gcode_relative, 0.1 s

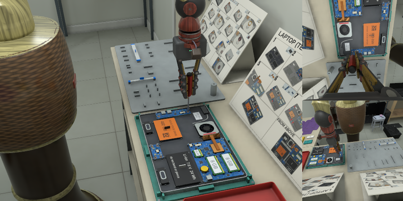R 571 -111 958, 0 1 -100, -100 -7 0, 16. Camera 384 -1005 1539, 6 82 -56, 99 -10 -5

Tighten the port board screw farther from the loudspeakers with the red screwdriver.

G91 G1 X0.0 Y0.0 Z0.0 A0.0 B0.1 C-10.9 S0.0
